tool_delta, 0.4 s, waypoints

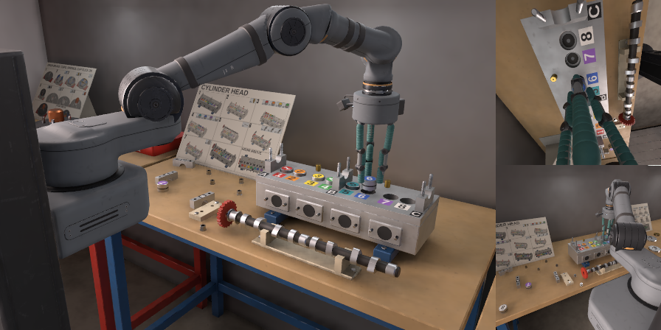R 292 382 978, 2 100 1, -11 1 -99, 34. Base. Camera 1359, 0 34 94, 100 0 0

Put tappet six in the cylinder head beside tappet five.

R499499509501499501490 B500500500
